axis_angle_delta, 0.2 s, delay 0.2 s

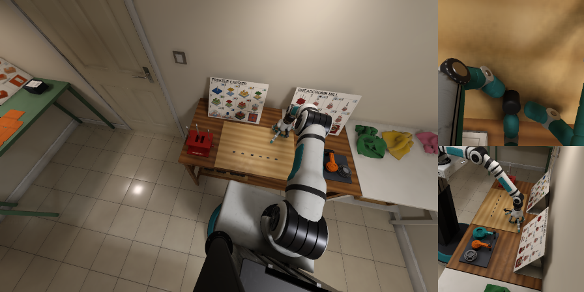R 734 -45 16, 0 0 -100, 67 74 0, 31, tips 0 -24 133, 113 -37 129, 14 19 133, -14 19 133, -113 -37 129. Base. Camera 6 207 963, 45 15 -88, 31 -95 0

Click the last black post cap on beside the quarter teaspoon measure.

position: 0.0 0.0 0.0; gripper: 1.7; thumb: 0.0 0.8 0.0; index: 0.0 0.0 0.0; middle: -0.4 -0.6 0.0; ring: 0.4 -0.7 0.0; little: 0.0 0.0 0.1
base: 0.0 0.0 0.0
